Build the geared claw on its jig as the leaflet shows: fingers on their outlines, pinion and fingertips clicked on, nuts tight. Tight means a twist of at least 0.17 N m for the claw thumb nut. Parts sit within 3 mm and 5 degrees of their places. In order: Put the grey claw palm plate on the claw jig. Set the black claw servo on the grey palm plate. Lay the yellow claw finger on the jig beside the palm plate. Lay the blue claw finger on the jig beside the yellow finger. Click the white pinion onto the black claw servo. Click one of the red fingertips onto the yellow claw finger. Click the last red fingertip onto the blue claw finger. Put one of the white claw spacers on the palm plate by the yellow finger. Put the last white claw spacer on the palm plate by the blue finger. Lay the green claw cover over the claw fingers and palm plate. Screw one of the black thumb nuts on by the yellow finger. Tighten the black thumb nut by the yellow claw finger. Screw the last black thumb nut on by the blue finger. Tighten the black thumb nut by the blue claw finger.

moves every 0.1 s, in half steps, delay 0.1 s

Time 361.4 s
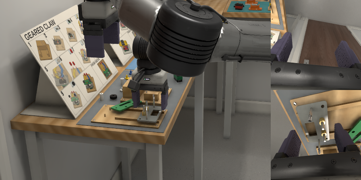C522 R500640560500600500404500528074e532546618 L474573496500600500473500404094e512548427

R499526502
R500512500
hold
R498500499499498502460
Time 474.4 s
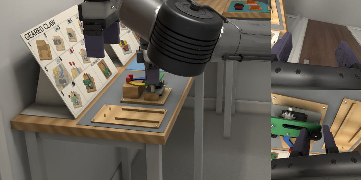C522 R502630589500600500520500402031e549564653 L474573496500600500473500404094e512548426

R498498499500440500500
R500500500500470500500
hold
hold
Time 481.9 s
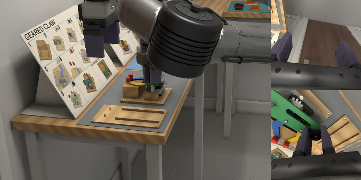C522 R502630589500600501556500417023e549563653 L474573496500600500473500404094e512548427

R500500500500598500500
R500500500500612500500e500494500
R500498500499614502500
R500498500499614502500
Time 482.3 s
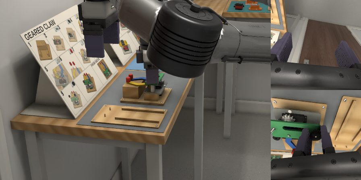C522 R502630589500600501492501400023e549563653 L474573496500600500473500404094e512548427

R499500502500616500500
R499500502500616500500
R500498500502616501500e497496496
R500498500502614501500
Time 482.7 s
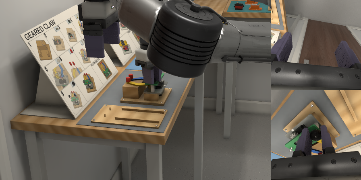C522 R502630589500600500422500437023e549564653 L474573495500600500473500404094e512548427

R500498500500616500500
R499500502500616500500e500498500
R500500500500616500500
R500498500502616501500
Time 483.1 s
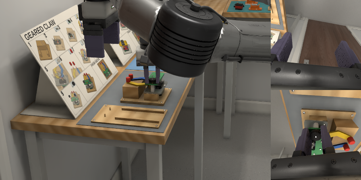C522 R502630589501600500401501514023e549563653 L474573495500600500473500404094e512548427

R500498500502614501500
R500498500500614500500e500496500
R500500500500616500500
R500500500500616500500
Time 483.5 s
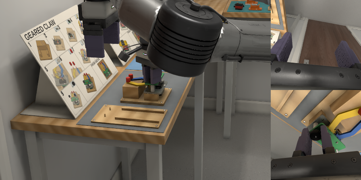C522 R502630589500600500441500581023e549563653 L474573496500600500473500404094e512548427

R500500500502616501500e497498496
R500498500500616500500
R500498500500616500500
R500498500500610500500e502494501
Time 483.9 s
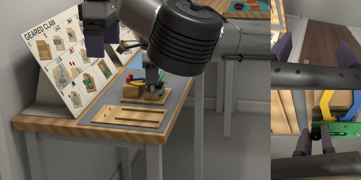C522 R502630589500600500518500598023e549563653 L474573496500600500473500404094e512548426

R500500500500598500500
R498500499500564500500
hold
hold
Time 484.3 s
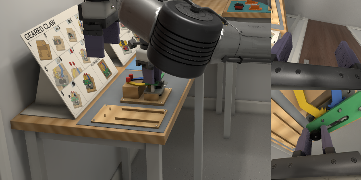C522 R502630589500600500568500574023e549562653 L474573495500600500473500404094e512548427

R500498500
R500498500500508500500
R500498500502532501500
R500500500502562501500
R500500500499578502500
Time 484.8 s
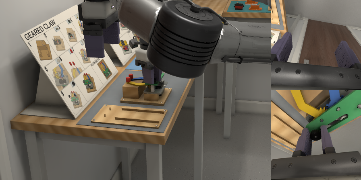C522 R502630589500600500573500568023e549562652 L474573495500600500473500404094e512548427

R500500500499574502500
R500498500500548500500
R500500500501522498500
hold
